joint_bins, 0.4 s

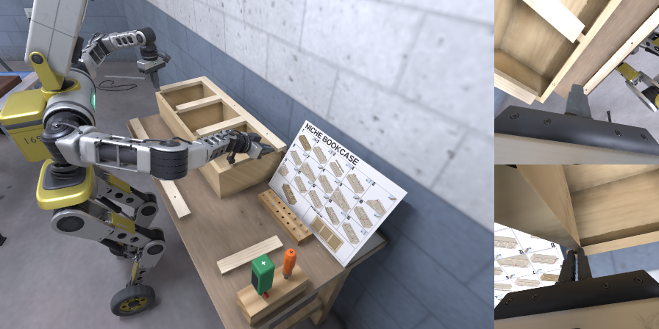R joints 94 41 -117 88 22 -33 -91, 661 -199 157, 85 15 -50, -17 99 0, 6. L joints 94 75 -75 125 102 -105 -4, 330 299 253, -1 0 -100, -82 -57 1, 0. Torso joints 359. Base. Camera 267 -936 810, 29 69 -66, 93 -38 1

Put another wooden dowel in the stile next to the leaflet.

128 128 128 128 128 128 128 134 128 128 128 128 128 128 128 0 128 128 128 128
